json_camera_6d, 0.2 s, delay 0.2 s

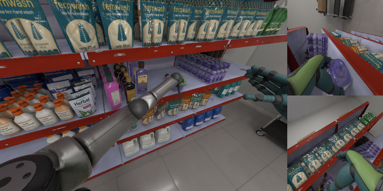R 318 -39 286, -81 -41 41, 57 -73 38, 96, tips 15 -12 123, 21 106 124, 4 106 125, -13 107 122, -28 104 102. L 275 -79 813, -15 14 98, -98 14 -17, 82, tips 13 1 125, 20 -98 126, 4 -94 125, -13 -91 122, -28 -95 107. Camera 465, 0 -79 -61
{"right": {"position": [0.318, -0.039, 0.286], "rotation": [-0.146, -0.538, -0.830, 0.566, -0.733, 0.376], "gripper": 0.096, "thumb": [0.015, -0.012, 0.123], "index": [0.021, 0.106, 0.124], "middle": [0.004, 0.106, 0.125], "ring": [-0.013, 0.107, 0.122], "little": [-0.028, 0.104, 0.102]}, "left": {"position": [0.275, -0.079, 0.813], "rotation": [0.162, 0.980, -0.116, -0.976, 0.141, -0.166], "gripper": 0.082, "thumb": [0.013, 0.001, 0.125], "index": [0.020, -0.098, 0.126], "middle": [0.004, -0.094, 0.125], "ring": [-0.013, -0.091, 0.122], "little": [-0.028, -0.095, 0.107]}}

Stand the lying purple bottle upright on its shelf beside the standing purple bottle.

{"right": {"position": [0.318, -0.039, 0.286], "rotation": [-0.146, -0.539, -0.830, 0.566, -0.733, 0.376], "gripper": 0.096, "thumb": [0.015, -0.012, 0.123], "index": [0.021, 0.106, 0.124], "middle": [0.004, 0.106, 0.125], "ring": [-0.013, 0.107, 0.122], "little": [-0.028, 0.104, 0.102]}, "left": {"position": [0.266, -0.075, 0.809], "rotation": [0.160, 0.980, -0.118, -0.976, 0.139, -0.169], "gripper": 0.067, "thumb": [0.019, -0.043, 0.122], "index": [0.020, -0.075, 0.129], "middle": [0.004, -0.076, 0.123], "ring": [-0.013, -0.090, 0.122], "little": [-0.027, -0.094, 0.107]}}
